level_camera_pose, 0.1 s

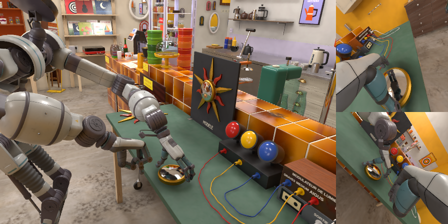R -91 560 787, 35 93 -14, 81 -22 54, 0, tips 30 54 100, 26 60 154, 8 55 93. L 35 684 953, 0 100 -2, -80 1 60, 119, tips 21 28 144, 30 -147 142, 6 -148 143. Base. Camera 707, 1 38 93, 100 -2 0
R477640447535593486581478554000t500500500i500500500m500500500 L509671488500600498420501560119t500500500i500500500m500500500 B500500500

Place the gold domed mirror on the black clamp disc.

Rt500501501 L509673488501600498420502561119t500505497i500502503m500503503
